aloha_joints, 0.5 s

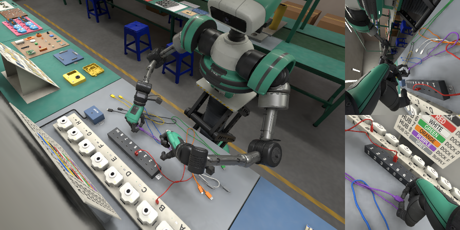R joints 29 45 -40 116 36 -67 33, 472 -128 27, -5 8 -99, 96 30 -3, 2, tips 17 33 108, 19 55 110, 7 45 64, -10 42 57, -22 41 52. L joints 43 33 -23 93 97 -91 -116, 503 104 163, 45 -52 -73, 74 67 -2, 14, tips 17 -27 107, 17 -67 108, 6 -43 74, -10 -40 66, -21 -39 59. Torso joints 274. Base. Camera 747 403 796, -46 -49 -74, -77 64 6
[0.753, 0.574, -0.405, 1.626, 1.685, -1.595, -2.027, 0.14, 0.017, -0.027, 0.107, 0.017, -0.067, 0.108, 0.006, -0.043, 0.074, -0.010, -0.040, 0.066, -0.021, -0.039, 0.059, 0.512, 0.780, -0.706, 2.018, 0.628, -1.175, 0.582, 0.02, 0.017, 0.033, 0.108, 0.019, 0.055, 0.110, 0.007, 0.045, 0.064, -0.010, 0.042, 0.057, -0.022, 0.041, 0.052, 0.274, 0.000, 0.000, 0.000]

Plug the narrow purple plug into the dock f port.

[0.740, 0.567, -0.413, 1.683, 1.674, -1.576, -1.979, 0.14, 0.017, -0.026, 0.106, 0.017, -0.067, 0.107, 0.006, -0.043, 0.074, -0.010, -0.040, 0.066, -0.021, -0.039, 0.059, 0.581, 0.635, -0.634, 1.841, 1.202, -1.141, 0.318, 0.00, 0.019, 0.052, 0.096, 0.023, 0.034, 0.094, 0.007, 0.044, 0.064, -0.010, 0.042, 0.057, -0.021, 0.041, 0.052, 0.274, 0.000, 0.000, 0.000]
